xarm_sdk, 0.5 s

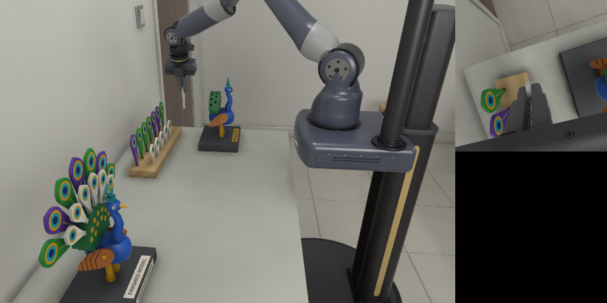R 588 -275 958, -1 -25 -97, -100 3 0, 5. Base. Camera 296 1065 1392, 8 -88 -46, -100 -9 0
arm.set_servo_cartesian([587.8, -275.3, 958.2, -179.9, -14.7, -91.8])
arm.set_gripper_position(41)
base.move(0.0, 0.0, 0.0)

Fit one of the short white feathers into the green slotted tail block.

arm.set_servo_cartesian([504.9, -332.4, 995.0, -180.5, 17.0, -91.1])
arm.set_gripper_position(49)
base.move(0.0, -0.1, 0.0)
